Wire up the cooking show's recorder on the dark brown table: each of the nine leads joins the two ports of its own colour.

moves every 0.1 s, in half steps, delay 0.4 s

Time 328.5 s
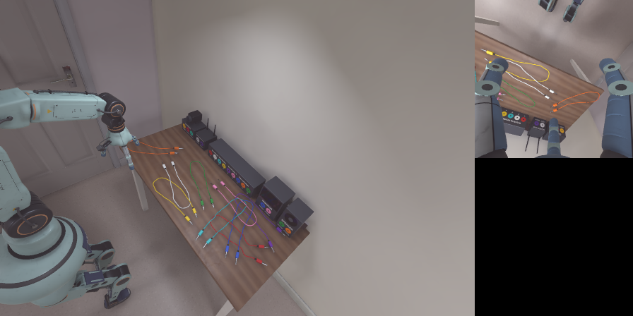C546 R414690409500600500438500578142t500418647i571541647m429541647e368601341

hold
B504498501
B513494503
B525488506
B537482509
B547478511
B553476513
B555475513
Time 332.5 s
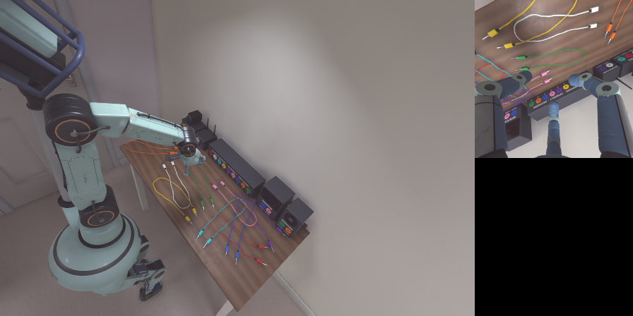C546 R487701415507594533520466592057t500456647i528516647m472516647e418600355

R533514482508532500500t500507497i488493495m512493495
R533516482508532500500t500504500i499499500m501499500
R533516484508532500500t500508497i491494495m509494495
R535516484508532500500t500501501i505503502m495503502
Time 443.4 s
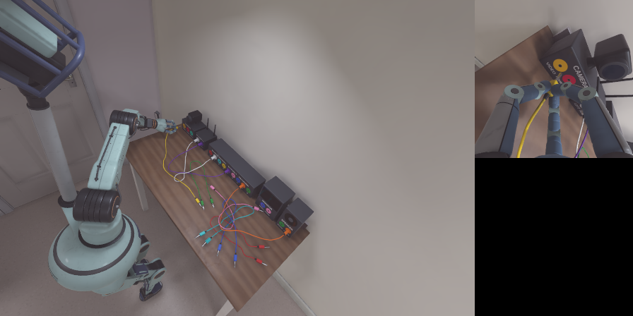C546 R440755542568547556573456448005t500487646i503502642m488507646e408671440

Rt498516491i502501501m518481485
Rt498517490
Rt498517490i499499499m518480484
R505498505495500505500t498518490i498499499
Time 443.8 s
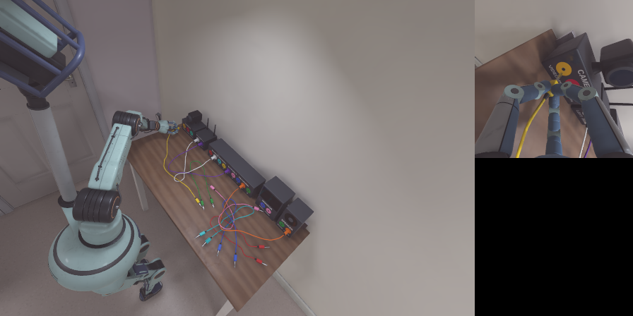C546 R441757543565547560576456452006t500486646i504502642m488507646e410672440

R508496508490500510500t498518490m519479483
R510496510492498510500t498518490i497499499
R510498508t498518489m520478482
R510498510500500500500t498518489i497498498
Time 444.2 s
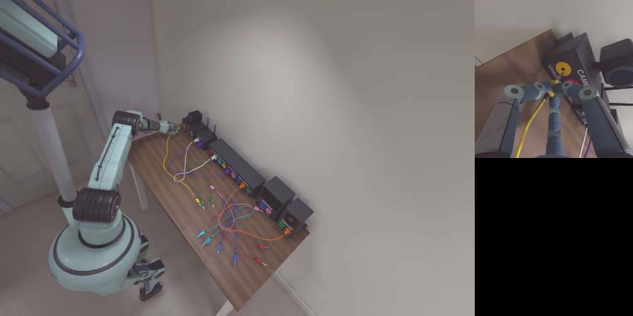C546 R442757543565547560576456452006t500487645i505503643m488508646e411672440

R508500510t498519489i496498498
R513500511t498518490
R518500515t498518490
R518500516t498519489i496498497m520478481
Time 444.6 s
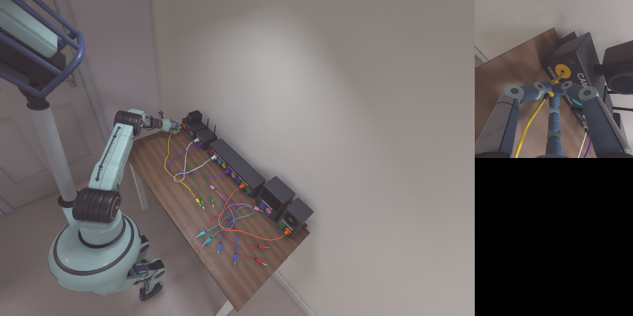C546 R444756545562553558579458455006t500487645i505503643m488508646e413671440

R518500516t498520488i495497496m522477479
R522500518t498520488i494497496m521477480
R522500518t498520488i495497497
R522500518t498520489
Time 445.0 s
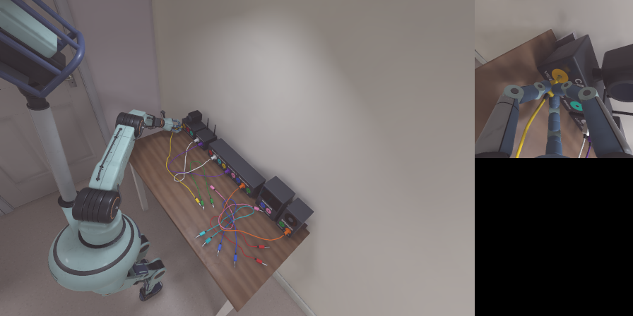C546 R446756548562553558578458455006t500487645i504502643m488508646e414674440

R518502515t498520488i496498498
Rt498520488
Rt500519489i485492488m525486482
R512500510
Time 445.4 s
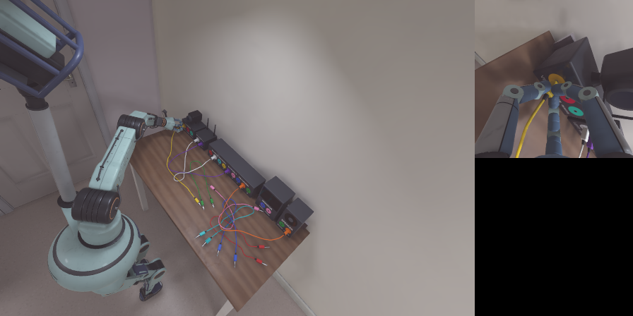C546 R449756550562553558579458455006t500487645i504502642m488507646e415677441

hold
hold
R509502504
R505502503
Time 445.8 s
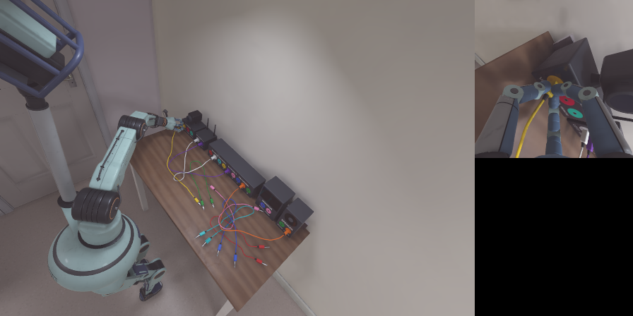C546 R450756551562553558579458455005t500487645i504502641m488507646e415678441

R502502500
R497502497
R497500497
hold
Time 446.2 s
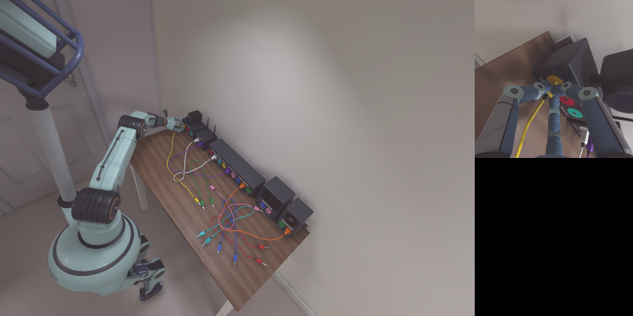C546 R450756551562553558579458455005t500487645i503502641m488508645e415678441

R500500498
hold
Rt500515492i489494492m518487488
Rt500505498i496498498m507495497
R497498497t500499500i501500500m499500500
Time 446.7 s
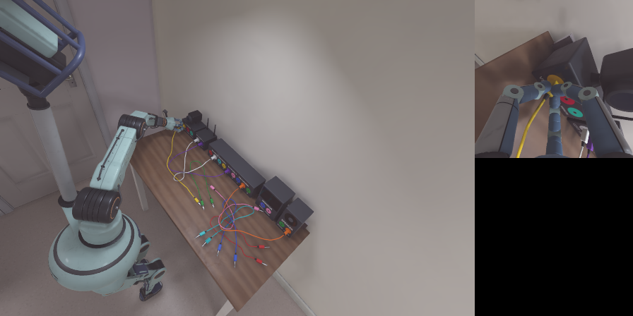C546 R449756550562553558578458455005t500487645i503502641m488508646e415677441

R492486492500502500500t500497500i503502500m497501500
R487470487500506500500t500495499i505503500m496502499
R480452474498512502500t500493500i511507504m494503500
R483442459497520505500i512507504m495502500
R496442435497526505500t500497501i510506504m496501501
R509450414497530505500i507504503
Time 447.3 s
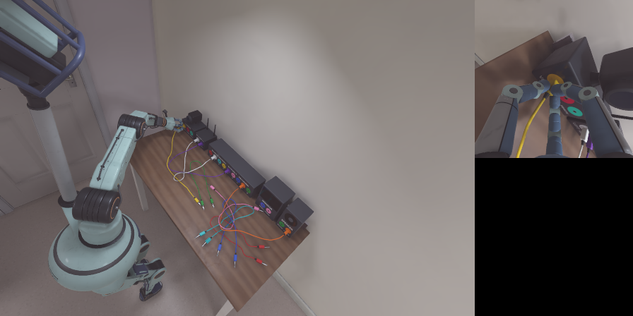C546 R449755550562553558578458454009t500484646i504502641m487509646e415676441

R521462403497534505500
R529472399497534505500
R534476396497534505500t500499500
R536480398497534505500
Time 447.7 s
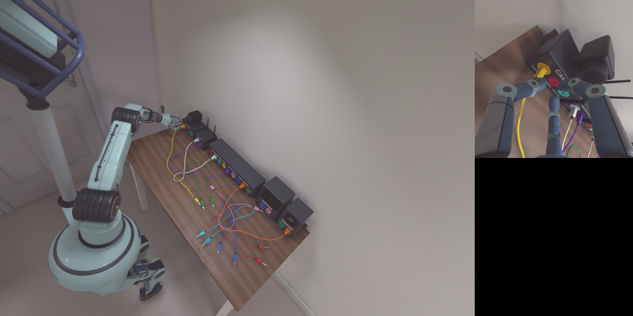C546 R446744540568555548573459445025t500478646i515509644m481511646e412663437

R538484395497534505500i501500500
R538488395497534505500
R538492397499534504500
R538494395499534504500
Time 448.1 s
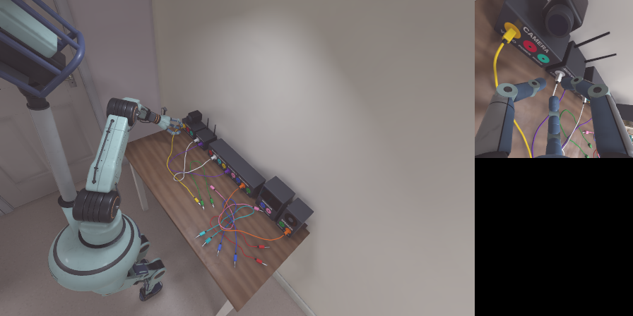C546 R452737518575558531559461430029t500478646i519511646m481511647e414649431

R538500395499534504500
R538504395499534504500
R538508397499534506500
R538512397499534506500
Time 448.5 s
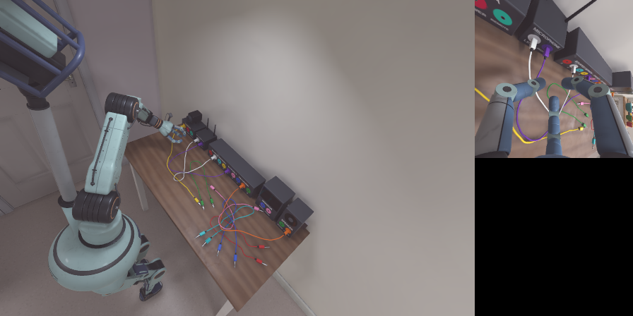C546 R460734495578561512542462418030t500477646i519511646m481511647e418638424

R538516397499534504500
R538520397501534504500
R537524399501532506500
R539526399501532506500
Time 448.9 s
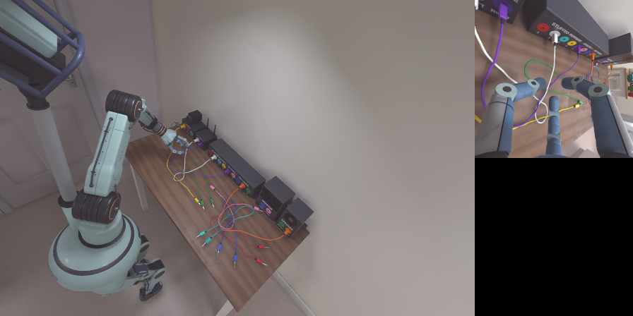C546 R469735472576565493523464410030t500477646i520511646m481511647e423632418

R536530398501532504500
R535532402503532503500
R535540402503534503500
R533546411503532503500
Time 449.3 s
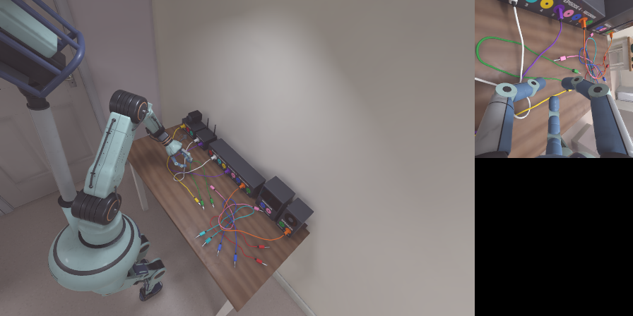C546 R477740450570568476502465406030t500477646i520511646m481511647e430628413

R523554437503530503500
R514556464503528503500
R507546486503522503500
R502532498502516502500
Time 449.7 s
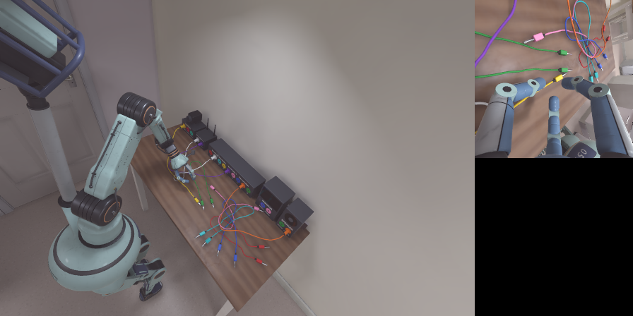C546 R485747427560570462480467408030t500477646i520511646m481511647e439628410

R500516500
R500506500
hold
hold
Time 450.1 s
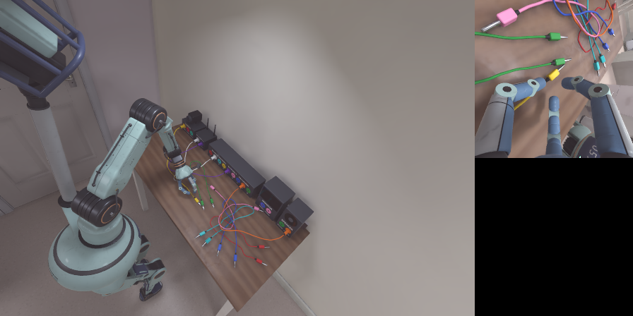C546 R488758418550572453464468412030t500477646i520511646m481511647e446635413

R510502490500502500500
R521504477
R528510471500502502500
R526518472500502500500
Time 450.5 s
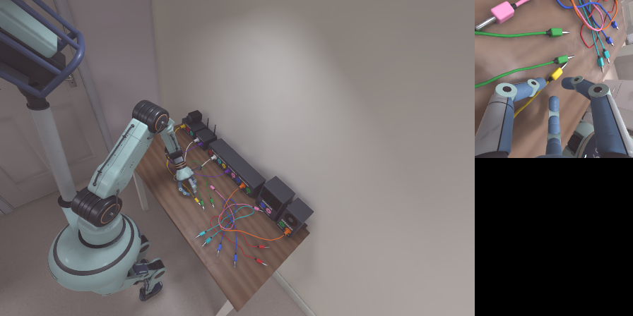C546 R488761418547573451460468414030t500477646i520511646m481511647e447637414

R516524482500502500500
R506526492
R502516498
hold
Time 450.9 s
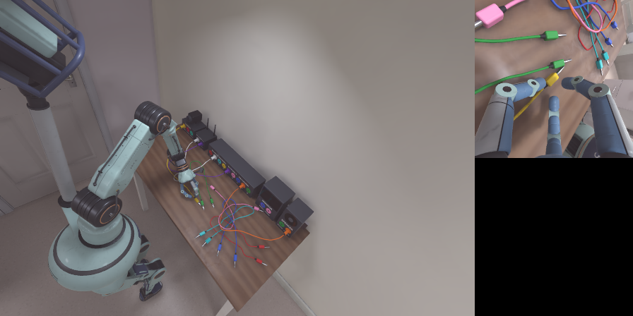C546 R492762414546573450459468415030t500477646i520511646m481511647e450637412

hold
R500504500t500505501i495498500m505497500
R500506500t500511500i490495500m510494500
R500506500t500511500i490495500
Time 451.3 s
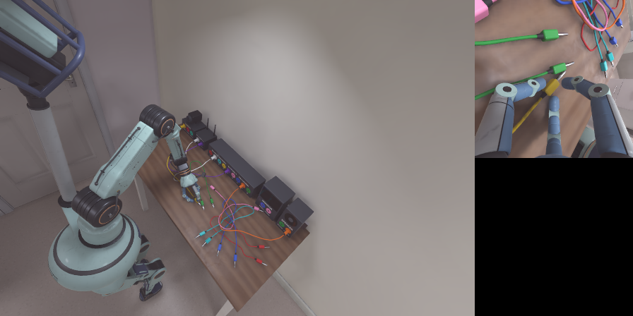C546 R495766411546573450458468415029t500478646i520511646m481511647e453640413

Rt500505498i492495497m507495497
R500504498t500508495i488493492m513490491
Rt500513492i484491488m519486486
Ri486492490m518487487
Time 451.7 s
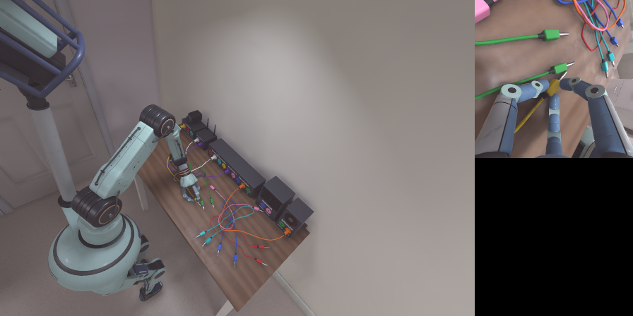C546 R495767411546573450458468415017t500485646i514508647m486509647e453641414

R500502500i488493493m517488488
Rt500513493i491495495m517487488
Ri493495496
R500502500500500500500
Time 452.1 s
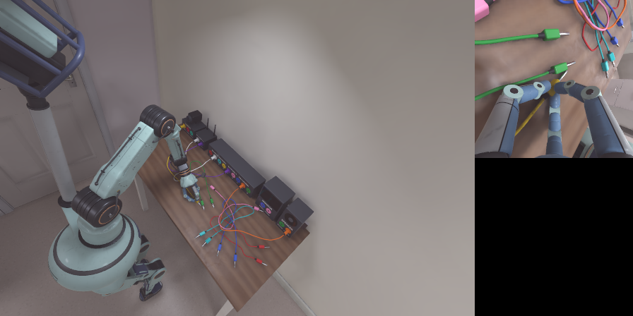C546 R495767411546573450458468415009t500486646i507504643m489508646e453641414

R500492500500498500500
R498480502500496500500i493496497m516486487
R497464505498488498500t500511494i498499499m513487489
R495454507497480497500t500509496i502501502m511488492
R496452511497472497500t500509495
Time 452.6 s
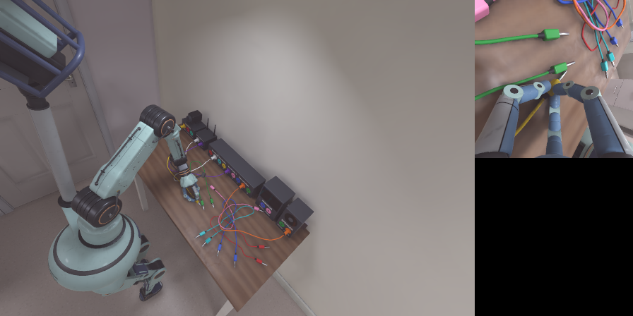C546 R495767411546573450458468415008t500486646i506504641m489508646e453641414

R499454515495466495500m511488491
R505460523495466495500m510487491
R509468533495466495500i499499499
R512478536494464493500
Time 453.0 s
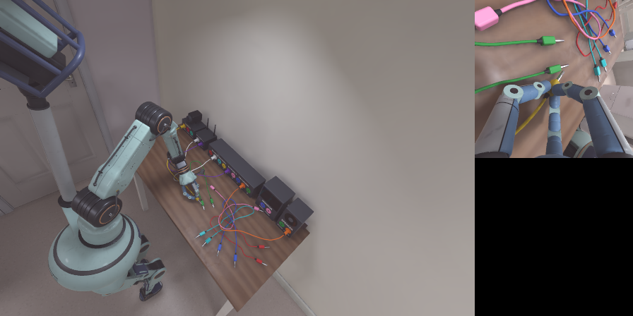C546 R494762412550572452463468413007t500486645i505503641m488508646e450635411

R515484542496464493500
R518488543499464494500
R518490543499464494500
R517494541498466492500t500511494m511487491
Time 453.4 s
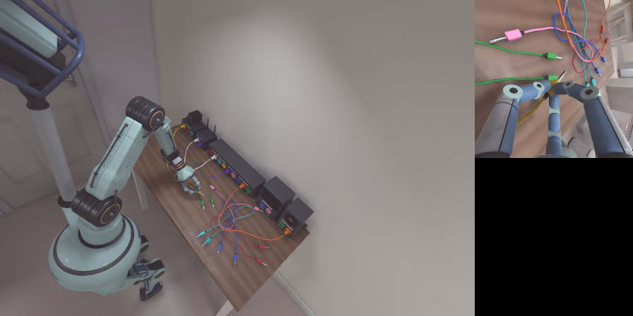C546 R495751418564568465487465407009t500486645i507504643m488508646e445629408

R520496543498464492500t500510495i500500501m510488492
R519498541498464492500
R519498541500466492500t500511494i499499500m511487491
R520500543500464492500i500499500m510487492
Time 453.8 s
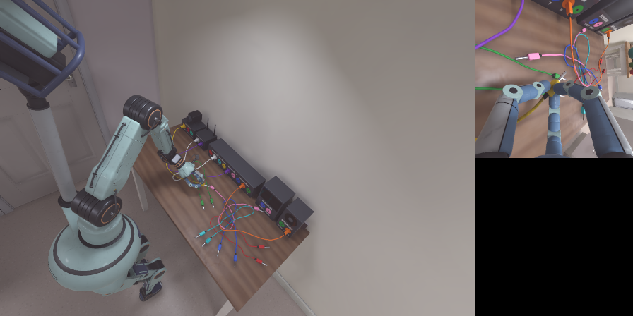C546 R499749426574565481508463407009t500485645i507504643m488507645e443628407

R522502542501464494500i497498498m512486490
R521502540501464494500t500513493i495497497m514485489
R521504540503464493500t499515492i493495496m516484487
R523506538503464493500i494496496
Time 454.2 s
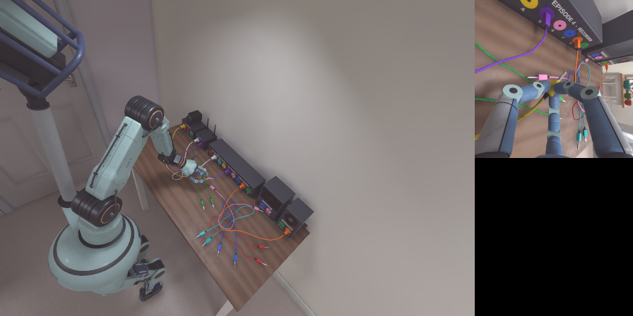C546 R503747437581559502532461414009t500486645i507504643m488508645e445629408

R525510537503464493500i496497497
R526516535503464493500t499515492i497497498m516483487
R528520533505464493500
R527526527505468495500i498498499
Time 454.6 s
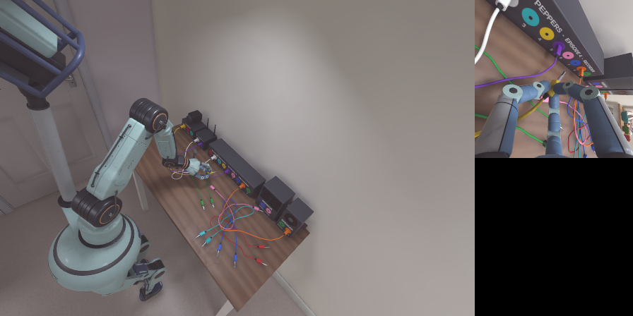C546 R508748447580555524551459425008t500486645i506504643m488507645e449631408

R526530523503472495500
R522528518503478495500
R517520511503484497500
R507510505502490500500t499513493i502501502m514485489
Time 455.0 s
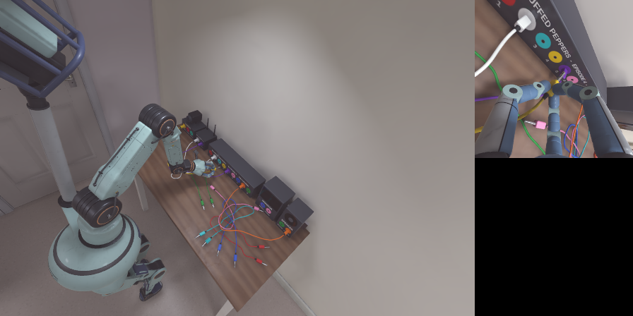C546 R513751456573550546567457440007t500486645i505503642m488507645e456636407

Rt499511494i504502502m511487491
Rt499512494
Rt499512494i502501501
Rt499512494
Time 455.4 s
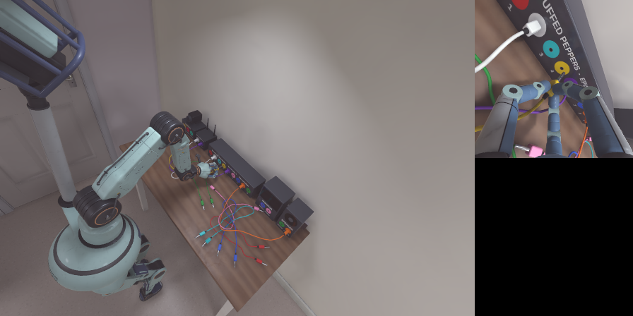C546 R517756460566547558575456451007t500486645i505503642m488507645e464643407

Rt500507496i496498497m508492495
R502498502494500508500t500506497i497499498m507493496
R503498503489500513500t500507497i499500499m507491495
R503498505485498516500t499509496i499499500m509490494
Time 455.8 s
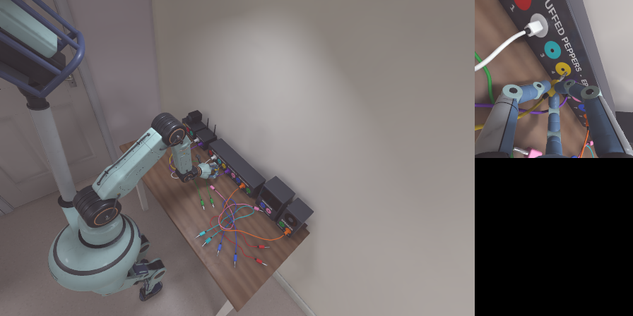C546 R517757460565547560576456452010t500486645i509505644m488507645e465643407

R505500505485498518500t499511494i497498498m511488492
R507498505485500518500i496497497m512488491
R507498505485500516500i497498498m511488492
R508498508490500510500m512487491
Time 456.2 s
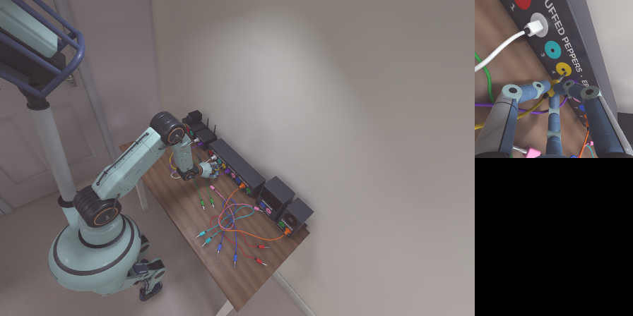C546 R518756460563551558577457453009t500485645i507504643m488508646e464641405

R508500508t499510495i499499500m511488492
R510500510t499510495
R512500510t499511495
R515500511
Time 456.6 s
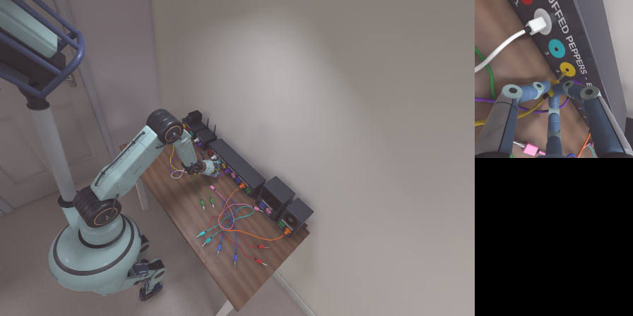C546 R519757461555565552583462459008t500486645i506503642m488507645e462636403

R516502515
R518502516
R518500516m512488491
R523500519t499513493i497498498m514487490
